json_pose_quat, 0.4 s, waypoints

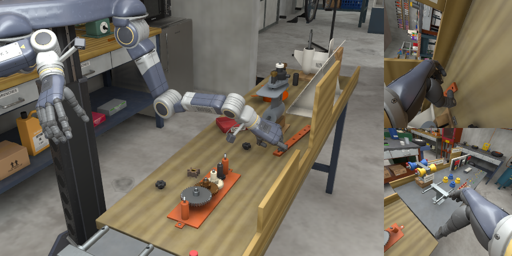R 443 -220 325, 40 24 -88, 64 -77 8, 96, tips 15 -12 123, 21 106 124, 4 106 125, -13 107 122, -28 104 102. L 568 447 44, -13 54 -83, -97 -22 0, 26, tips 16 -18 106, 16 -75 107, 6 -44 74, -10 -41 66, -21 -39 59. Base. Camera 1270 -583 735, -66 60 -44, 68 73 -2
{"right": {"position": [0.443, -0.220, 0.325], "rotation": [0.042, -0.909, -0.340, -0.237], "gripper": 0.096, "thumb": [0.015, -0.012, 0.123], "index": [0.021, 0.106, 0.124], "middle": [0.004, 0.106, 0.125], "ring": [-0.013, 0.107, 0.122], "little": [-0.028, 0.104, 0.102]}, "left": {"position": [0.568, 0.447, 0.044], "rotation": [0.179, -0.749, 0.596, 0.228], "gripper": 0.026, "thumb": [0.016, -0.018, 0.106], "index": [0.016, -0.075, 0.107], "middle": [0.006, -0.044, 0.074], "ring": [-0.010, -0.041, 0.066], "little": [-0.021, -0.039, 0.059]}, "base": [0.000, 0.000, 0.000]}

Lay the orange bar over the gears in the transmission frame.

{"right": {"rotation": [0.039, -0.908, -0.341, -0.240]}, "left": {"position": [0.562, 0.502, 0.032], "rotation": [0.212, -0.714, 0.622, 0.242], "gripper": 0.027, "middle": [0.006, -0.044, 0.075]}, "base": [-0.001, 0.000, 0.000]}
